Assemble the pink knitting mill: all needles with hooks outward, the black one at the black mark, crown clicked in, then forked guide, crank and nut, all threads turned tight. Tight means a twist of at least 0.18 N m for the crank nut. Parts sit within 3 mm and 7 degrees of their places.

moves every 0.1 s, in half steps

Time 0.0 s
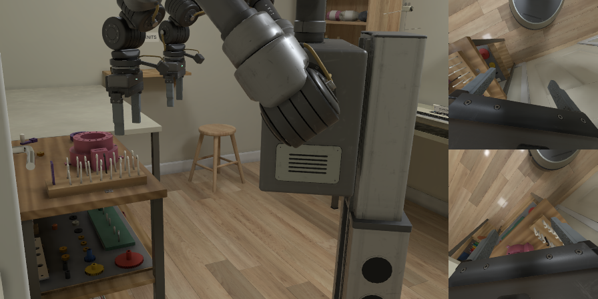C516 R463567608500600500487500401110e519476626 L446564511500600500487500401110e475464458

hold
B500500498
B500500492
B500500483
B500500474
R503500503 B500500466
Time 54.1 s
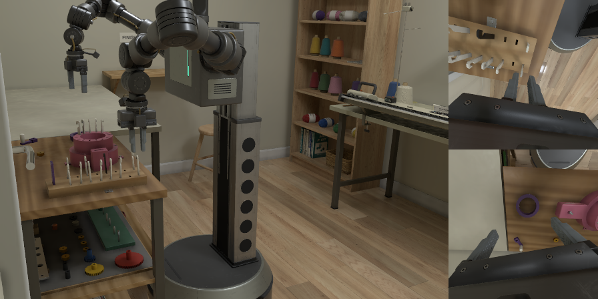C516 R350578720500600500566500425110e363490778 L435603592500600500590500544020e470506552

L500548500
L498532501
L500516500e497520497
hold
hold
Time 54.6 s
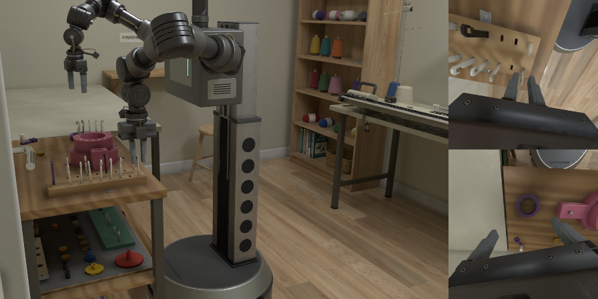C516 R349578720500600500566500425110e363490778 L435613591500600500590500544020e468513551

hold
hold
L501500502500500500480
hold
L500500500
hold
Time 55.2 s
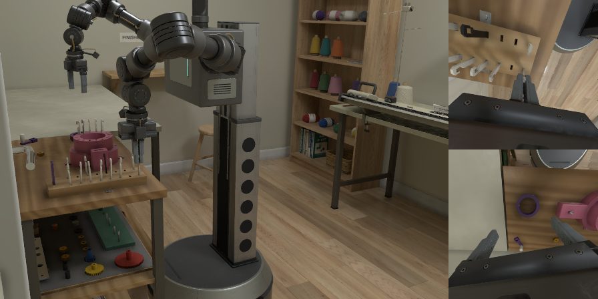C516 R349578720500600500566500425110e363490778 L435612592500600500590500544003e468512551

L500496500
L500480500
L500458500500502500500
L499422504500510500500
L495396510500520500500
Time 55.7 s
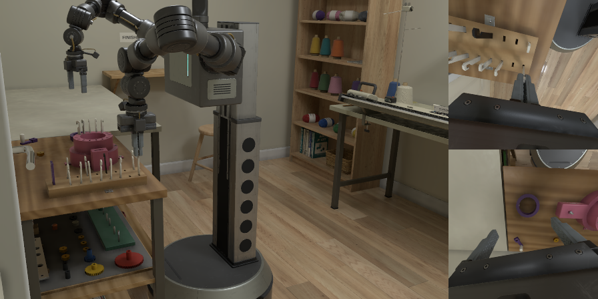C516 R349578720500600500566500425110e363490778 L435604592500600500591500542003e471506551

L477394534500536500500e498418532
L461410563500548500500e461422550
L442446589499554498500e419444563
L432478603499556498500e397470572
L429498608502554499500e392486578
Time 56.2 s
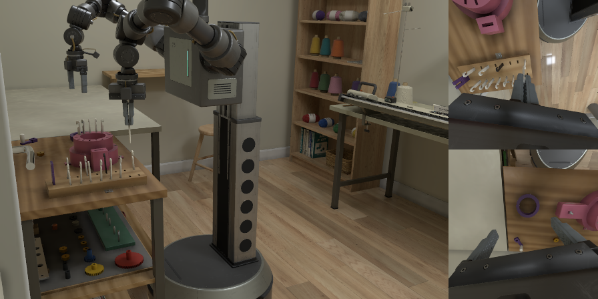C516 R350578721500600500566500425110e363490778 L426585606500600499600500507003e458490565

L429500608503554501500e399492584
L431500608501552502500e407494590
L433500609501552502500e415498596
L430500610501554502500e422500600
L429500608501554502500e431502601
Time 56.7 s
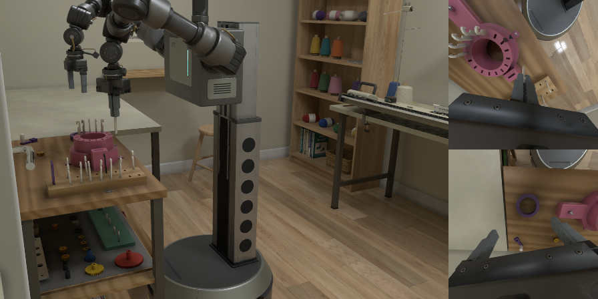C516 R349578720500600500566500425110e363490778 L406585637500600500589500455003e434489589

L435504600500544500500e443506598
L447506584500532500500e455508585
L465512557503518501500
L479516532
L492512509
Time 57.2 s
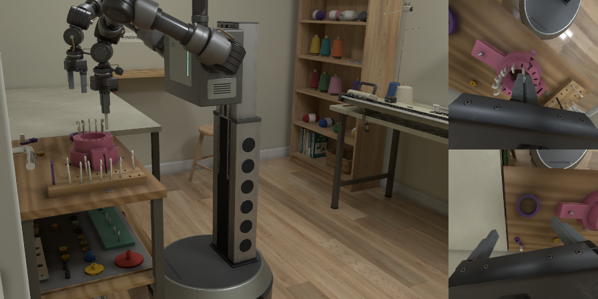C516 R349578721500600500566500425110e363490778 L394588657500600500575500434003e424492608

L498504501
hold
hold
L502508499
L502516499
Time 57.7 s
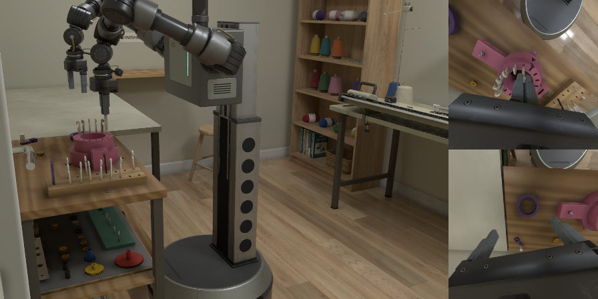C516 R349578721500600500566500425110e363490778 L394589657500600501575501434003e423492608

L502520499
L500522500
L500530500
L500538500
L500534500
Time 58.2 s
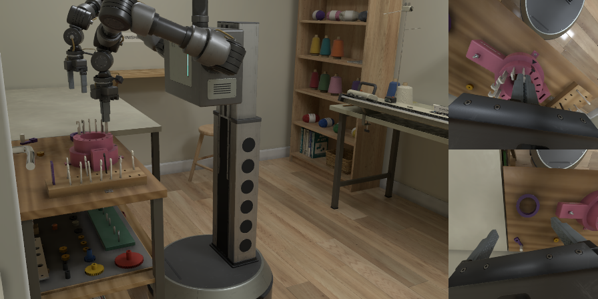C516 R349578721500600500566500425110e363490778 L394596657500600500575500434003e421497609

L500524500
L502512499
L502502499498500501510
L500500500498500501507
L500500500
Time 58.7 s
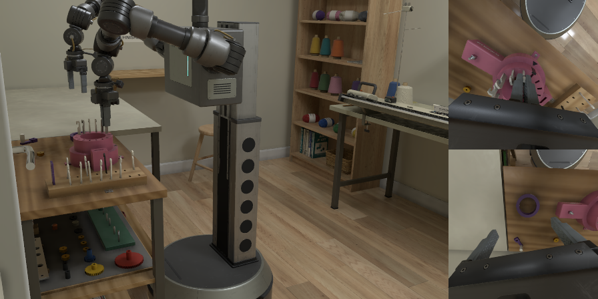C516 R349578720500600500566500425110e363490778 L394599657500600500575500434012e420500609

hold
L500496500
L500478500
L501460496500498500500
L501450464500488500500
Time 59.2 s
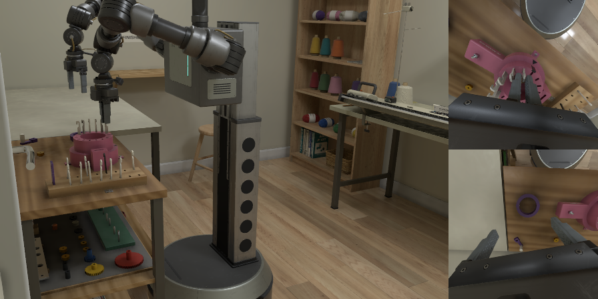C516 R349578720500600500566500425110e363490778 L394597657500600500575500434010e421497609

L502454426502474499510
L502476393502460499500
L504502373499452498500
L504516367499448498500
L503516369500448500500e550514417
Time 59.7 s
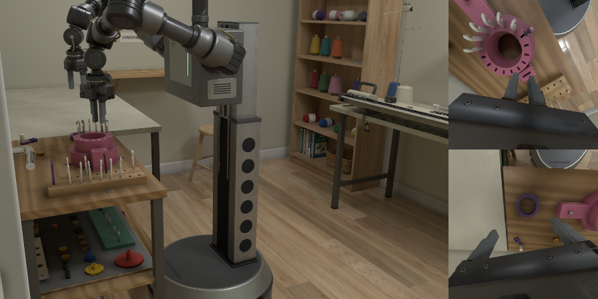C516 R349578720500600500566500425110e363490778 L394591633500600500592500460020e432496588

L503516369498446501500
L501514370498446501500
L503516369500446500500
L503516369500446500500
L503518369500448500500
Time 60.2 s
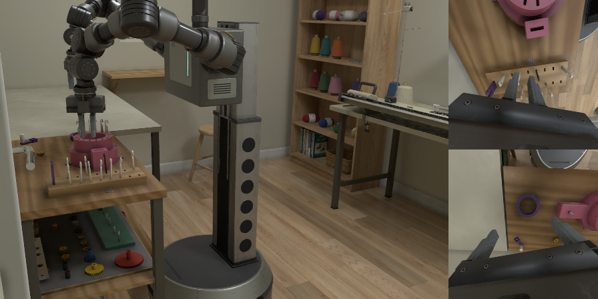C516 R349578720500600500566500425110e363490778 L394595596500600501599500512020e445501570

L503520375498450501500
L501530397498458501500
L500544420498468501500
L499554456498482501500
L499558484
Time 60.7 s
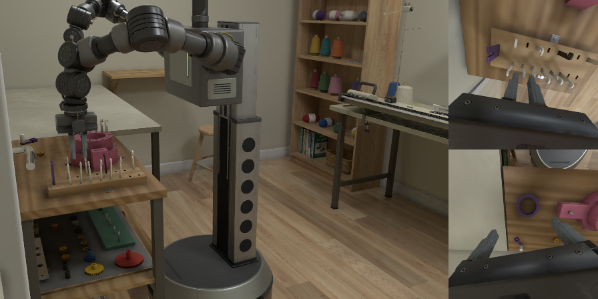C516 R349578720500600500566500425110e363490778 L395605572500600500590500544020e450510562

L500548500
L501534504
L501516502
hold
hold
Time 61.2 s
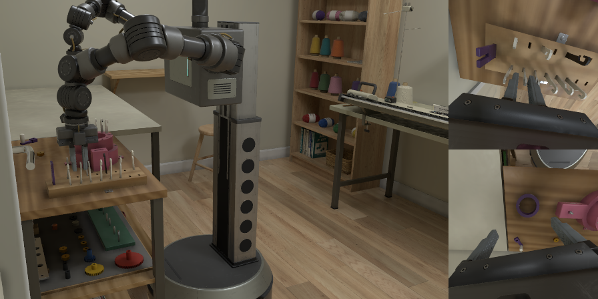C516 R349578720500600500566500425110e363490778 L395612572500600500590500545020e449515561

hold
L500500500500500500480
hold
hold
hold
L500490500
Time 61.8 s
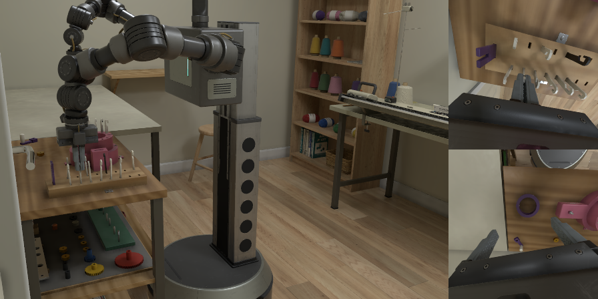C516 R349578720500600500566500425110e363490778 L395612572500600500590500545003e449515561

L500470500e502474506
L499438503500494500500
L498404507500486500500
L493392525502472499500
L481398554502458499500
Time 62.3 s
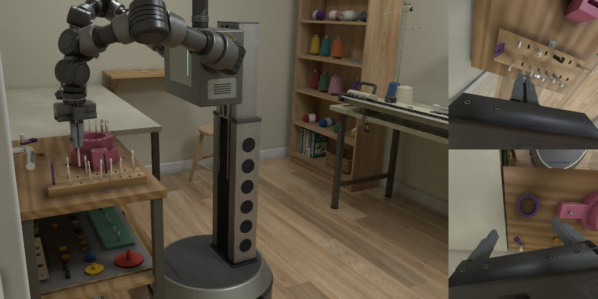C516 R350578720500600500566500425110e363490778 L394592575500600500582500557003e451504563

L471428587499448498500
L463466608499446498500e450470555
L459490622500446500500e441480565
L457498624500446500500
L457502624500446500500e437504568
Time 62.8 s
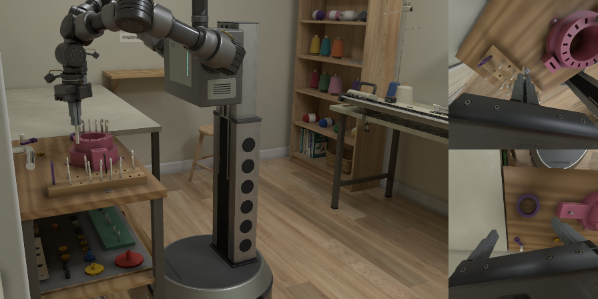C516 R349578721500600500566500425110e363490778 L384585604500600500546500589003e439497577

L457502623501446502500e437496580
L457500623501446502500e441498586
L457498624502446499500e444506589
L460502619502450499500e451502593
L464506606500460500500e459504590
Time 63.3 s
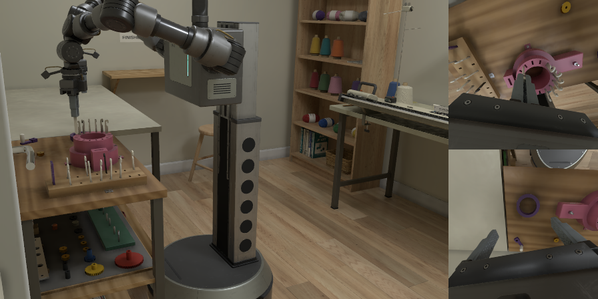C516 R349578721500600500566500425110e363490778 L373586636501600500502500600003e424497601

L473508580501474502500e469510568
L484514549501488502500
L492516521
L498510507
hold
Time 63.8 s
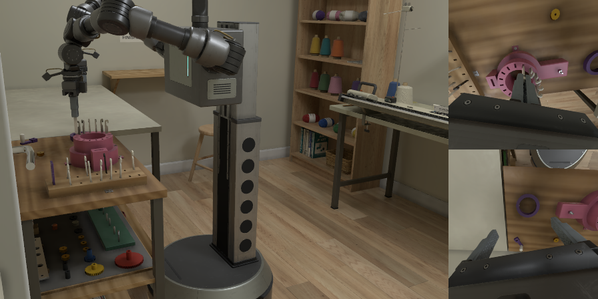C516 R349578720500600500566500425110e363490778 L370588645500600500493500600003e419500611

hold
L500506500
L500514500
L499520498
L499524498
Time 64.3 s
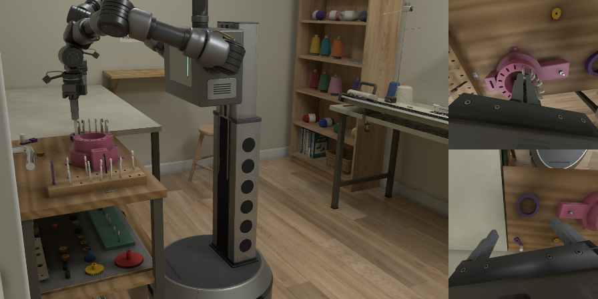C516 R349578720500600500566500425110e363490778 L370591645500600500494500600003e418502611

L500532500
L500538500
L500534500
L500524500
hold
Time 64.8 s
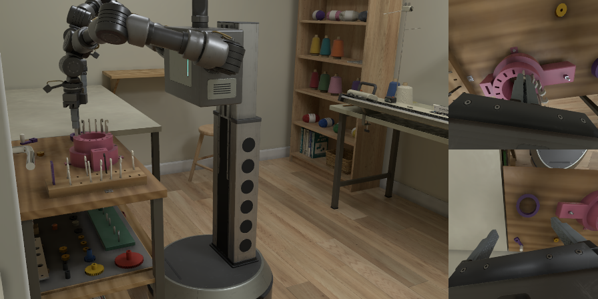C516 R349578720500600500566500425110e363490778 L370599645500600500494500600003e417507610

L502502499500500500510
L502500499500500500507
L500500500
hold
L500496500
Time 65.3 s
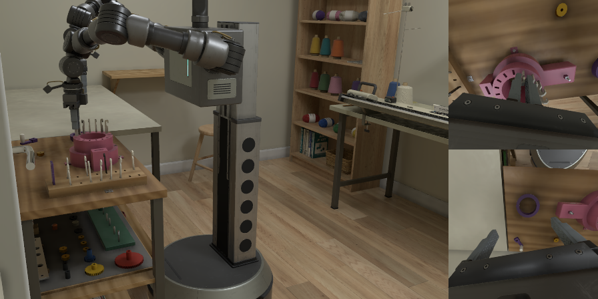C516 R349578720500600500566500425110e363490778 L370599645500600500494500600010e417508610

L500482500
L503464495500502500500
L507452470500514500500
L512452438500528500510
L518476404500544500500
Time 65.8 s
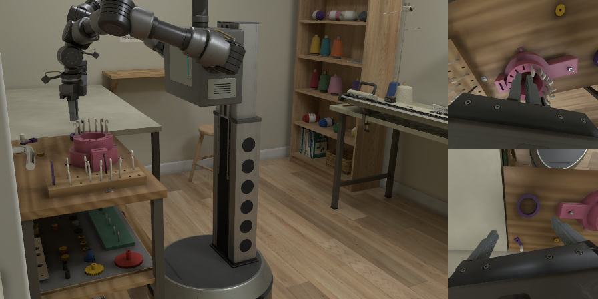C516 R349578721500600500566500425110e363490778 L371590637500600500507500600014e420501606

L523504386500558500500
L524518377500566500500
L522520378500566500500
L523518380500566500500
L523520380499568498500
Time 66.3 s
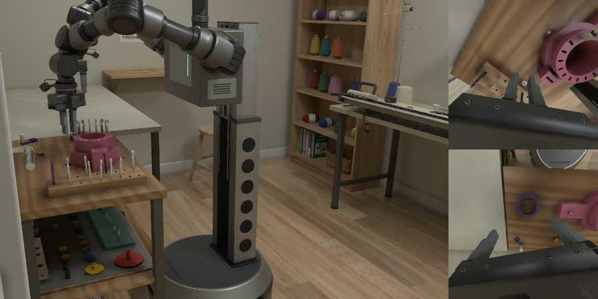C516 R349578721500600500566500425110e363490778 L377594605500600500561500579020e431498588

L524522382500566500500e535520439
L522528388500562500500e534538435
L517538409498550501500e525546446
L512548438498536501500e512548465
L505554469498520501500e503554476
